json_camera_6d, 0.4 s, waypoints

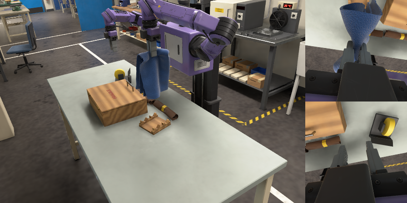R -257 -349 1615, 7 87 49, -45 -41 80, 40. L -1 -226 1141, 8 87 48, -48 -39 78, 13. Base. Camera 1644, -8 -87 -48
{"right": {"position": [-0.257, -0.349, 1.615], "rotation": [-0.892, 0.272, -0.360, -0.446, -0.408, 0.797], "gripper": 0.040}, "left": {"position": [-0.001, -0.226, 1.141], "rotation": [-0.871, 0.297, -0.392, -0.485, -0.386, 0.785], "gripper": 0.013}, "base": [0.000, 0.000, 0.000]}

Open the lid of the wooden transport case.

{"right": {"position": [-0.257, -0.348, 1.615], "rotation": [-0.892, 0.273, -0.359, -0.446, -0.408, 0.797], "gripper": 0.040}, "left": {"position": [-0.001, -0.224, 1.140], "rotation": [-0.868, 0.300, -0.396, -0.490, -0.385, 0.782], "gripper": 0.008}, "base": [0.000, 0.000, 0.000]}
